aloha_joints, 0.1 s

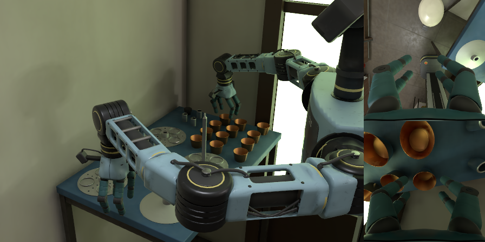R joints 67 78 -82 47 88 -77 4, 376 -702 60, -8 -12 -99, 83 -56 0, 61, tips 19 -39 131, 19 38 131, -19 39 131, -19 -39 131. L joints 93 30 -86 77 -89 96 -44, 552 149 203, 0 0 -100, 0 -100 0, 49, tips 19 33 131, 19 -32 131, -19 -32 131, -19 32 131. Torso joints 691. Base. Camera 247 927 825, 17 -88 -45, -98 -19 0
[1.617, 0.528, -1.497, 1.336, -1.556, 1.673, -0.759, 0.44, 0.019, 0.033, 0.131, 0.019, -0.032, 0.131, -0.019, -0.032, 0.131, -0.019, 0.032, 0.131, 1.173, 1.353, -1.428, 0.826, 1.533, -1.337, 0.078, 0.54, 0.019, -0.039, 0.131, 0.019, 0.038, 0.131, -0.019, 0.039, 0.131, -0.019, -0.039, 0.131, 0.691, 0.000, 0.000, 0.000]

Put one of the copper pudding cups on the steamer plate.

[1.617, 0.527, -1.497, 1.335, -1.556, 1.673, -0.760, 0.44, 0.019, 0.032, 0.131, 0.019, -0.033, 0.131, -0.019, -0.033, 0.131, -0.019, 0.033, 0.131, 1.171, 1.352, -1.430, 0.828, 1.533, -1.335, 0.081, 0.51, 0.019, -0.036, 0.131, 0.019, 0.035, 0.131, -0.019, 0.036, 0.132, -0.019, -0.036, 0.131, 0.691, 0.000, 0.000, 0.000]
